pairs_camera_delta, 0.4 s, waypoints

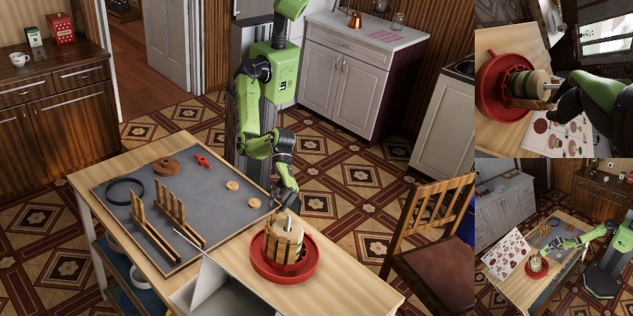R 119 155 1341, -54 84 8, 65 47 -60, 10, tips 15 30 124, 15 65 125, 6 44 74, -10 40 66. Base. Camera 1093, 3 -80 -59

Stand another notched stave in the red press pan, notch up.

position x=-1 y=-1 z=-1 rotation rx=+0.8 ry=+2.2 rz=-0.4 grip=+3 thumb thumb_x=+0 thumb_y=-4 thumb_z=+0 index index_x=+0 index_y=+3 index_z=+0 middle middle_x=+0 middle_y=-1 middle_z=+0 ring ring_x=+0 ring_y=+0 ring_z=+0 | base forward=+0 left=+0 turn_left=+0.0
